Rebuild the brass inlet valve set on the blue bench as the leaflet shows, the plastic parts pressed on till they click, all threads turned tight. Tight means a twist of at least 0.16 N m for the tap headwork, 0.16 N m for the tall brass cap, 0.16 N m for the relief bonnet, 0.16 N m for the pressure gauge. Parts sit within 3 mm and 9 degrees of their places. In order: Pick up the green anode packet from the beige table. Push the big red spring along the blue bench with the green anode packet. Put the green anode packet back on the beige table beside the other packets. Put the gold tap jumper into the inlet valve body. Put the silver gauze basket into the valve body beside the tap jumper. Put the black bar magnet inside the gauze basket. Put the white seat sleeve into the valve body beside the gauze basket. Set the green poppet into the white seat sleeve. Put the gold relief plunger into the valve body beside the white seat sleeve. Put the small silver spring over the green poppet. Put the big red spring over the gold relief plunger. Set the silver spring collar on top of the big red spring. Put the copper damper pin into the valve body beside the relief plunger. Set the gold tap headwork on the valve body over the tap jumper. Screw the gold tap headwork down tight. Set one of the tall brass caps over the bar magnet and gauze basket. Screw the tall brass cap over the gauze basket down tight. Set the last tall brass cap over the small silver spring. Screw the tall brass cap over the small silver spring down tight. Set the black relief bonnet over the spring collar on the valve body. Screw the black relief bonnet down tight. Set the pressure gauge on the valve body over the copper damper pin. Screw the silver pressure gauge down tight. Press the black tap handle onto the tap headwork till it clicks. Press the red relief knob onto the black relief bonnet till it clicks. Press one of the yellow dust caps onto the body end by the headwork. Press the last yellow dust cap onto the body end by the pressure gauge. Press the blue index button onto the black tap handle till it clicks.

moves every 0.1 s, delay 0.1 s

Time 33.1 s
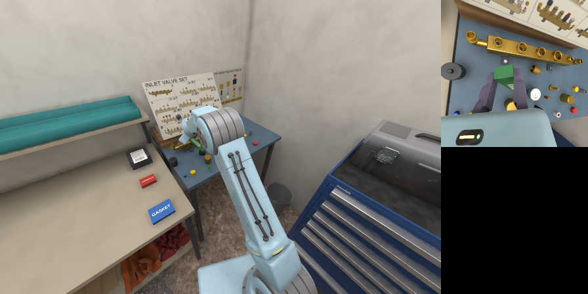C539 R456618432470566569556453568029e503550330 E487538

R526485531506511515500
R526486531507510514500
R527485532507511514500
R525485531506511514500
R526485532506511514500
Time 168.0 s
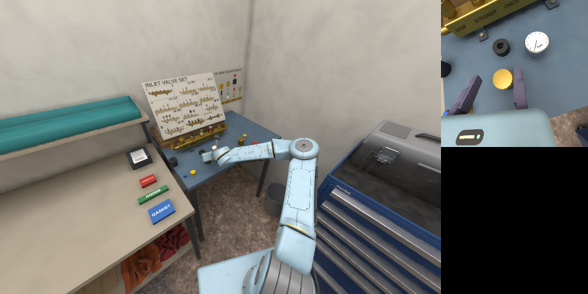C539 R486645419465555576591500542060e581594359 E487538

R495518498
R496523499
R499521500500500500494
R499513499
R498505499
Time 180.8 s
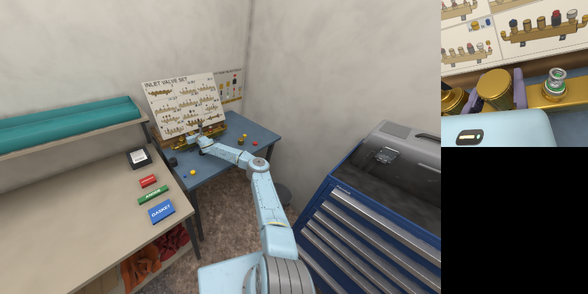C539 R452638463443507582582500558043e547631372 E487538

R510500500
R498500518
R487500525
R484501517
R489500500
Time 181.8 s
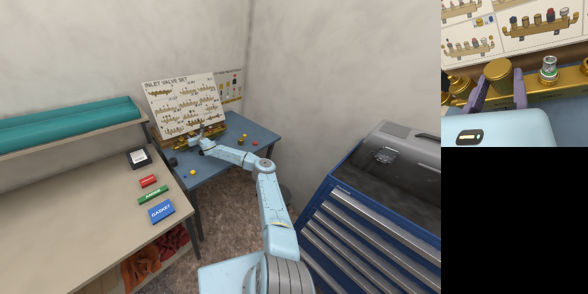C539 R455638458442507582582500558043e553632371 E487538

R487501526
R484501517
R488500500
R501499482
R512499473e530499498
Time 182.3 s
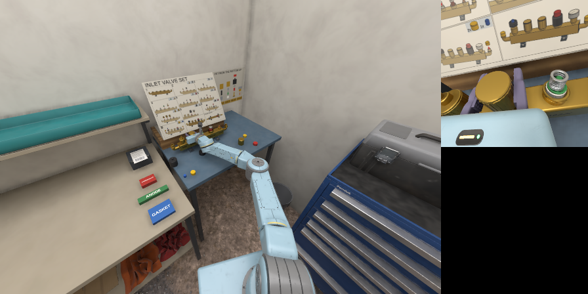C539 R451638465443507582582500557043e544631372 E487538

R515499480
R512500496
R499500515
R487500526
R484500518
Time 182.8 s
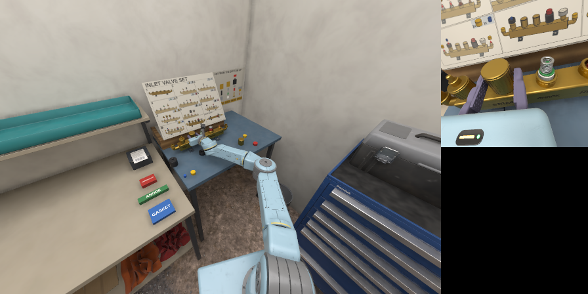C539 R455638461441507581581500559044e551630372 E487538

R489501500
R502499483
R512499473
R515499481
R512500496
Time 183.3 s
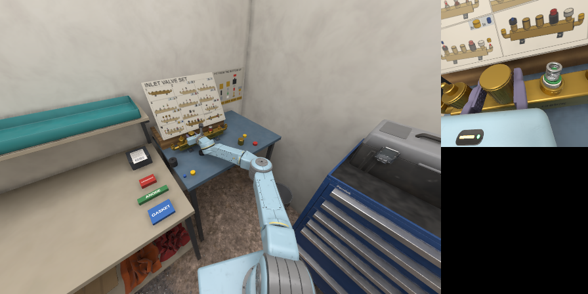C539 R453638460443507582582500557043e550630371 E487538

R498500517
R487500526
R484500517
R488500501
R500500484
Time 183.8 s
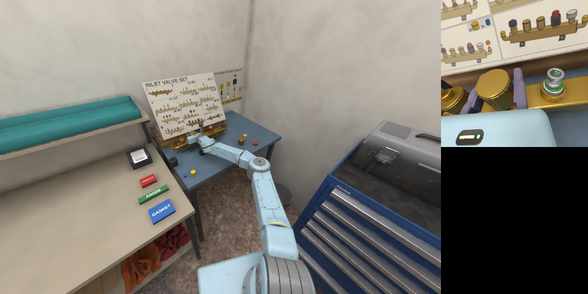C539 R451638465442507581581500558043e545630372 E487538

R511500473
R512499479
R509499489500499500503
R503500498500497500500
R499500503500496500500
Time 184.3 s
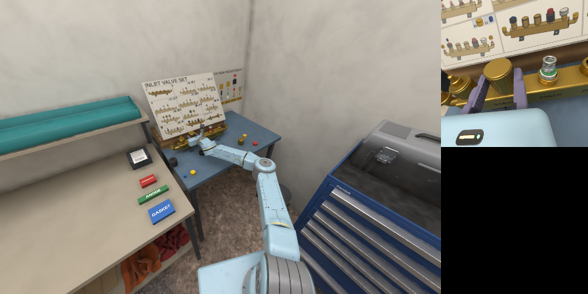C539 R455638459443507582582500558043e553631371 E487538

R497500505500495500500
R496500505500495500500
R497500502
R497500500
R498500499
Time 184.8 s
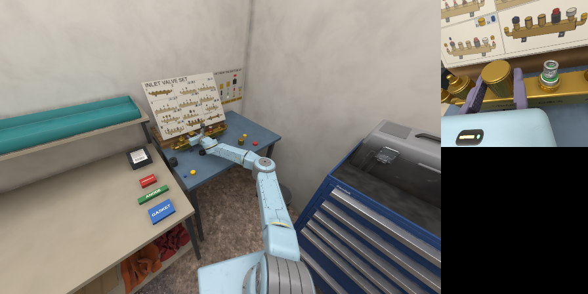C539 R454638460437507577577500563046e552630371 E487538

hold
R499500499500500500460
R499500499500500500460
R499500499500500500460
R499500500500500500490
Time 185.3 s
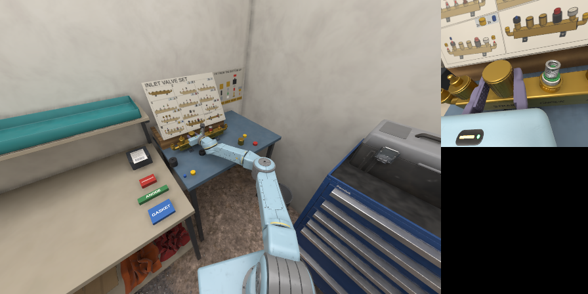C539 R454638460437507577578500563041e552630371 E487538

R499500500500500500490
R499500500500500500490
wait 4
R500500499500503500500
R500500499500507500500
R501500499500510500500
R501500499500510500500
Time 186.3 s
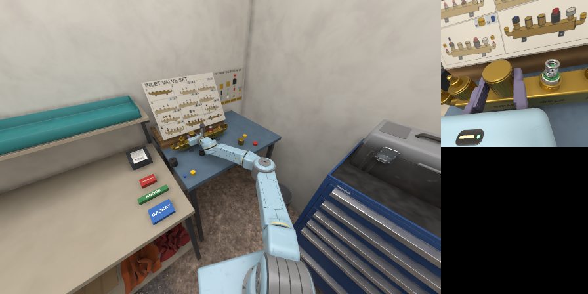C539 R454638460440507580580500560041e551630371 E487538

R500500498500507500500
hold
R499500499
hold
hold
R500500499500505500500
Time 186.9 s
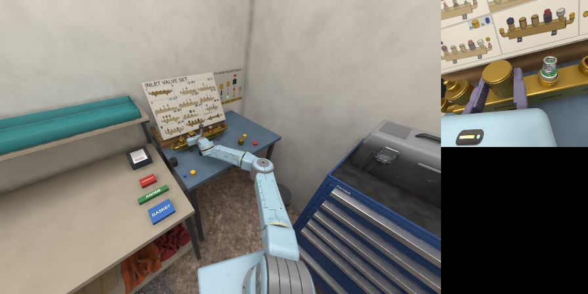C539 R454638460447507585585500553041e550631371 E487538

R500500498500509500500
R500500498500510500500
R500500498500509500500
R500500498500506500500
hold
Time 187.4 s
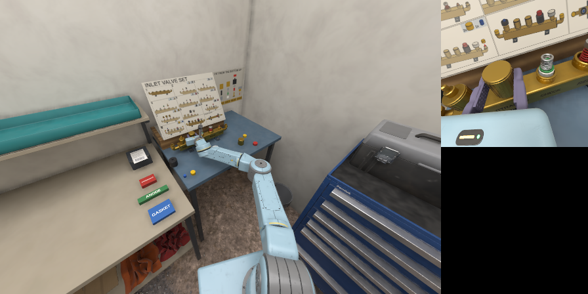C539 R455638460459507591591500542041e547633371 E487538

hold
R500500498500505500500
R501500498500509500500
R500500498500511500500
R500500498500510500510
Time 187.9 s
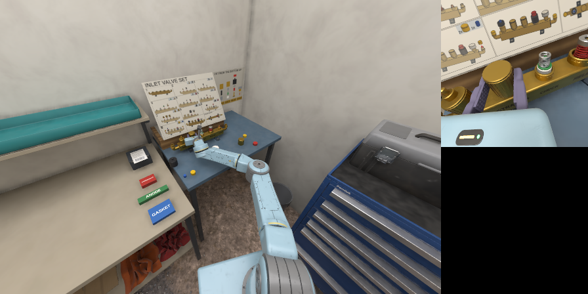C539 R455638459466507594594500534040e545635371 E487538

R500500498500506500508
hold
hold
R500500499500500500503
R501500500
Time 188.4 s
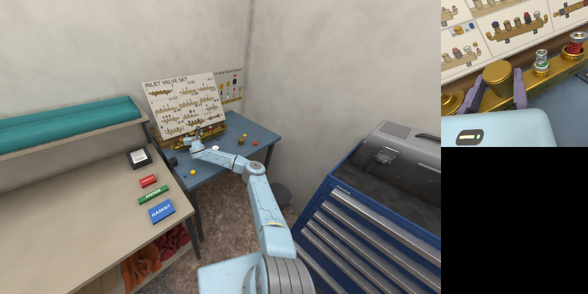C539 R455638459476507597597500525048e541636371 E487538

R501498500
R501488500
R503477500
R510473500500498500500
R519476500500496501509
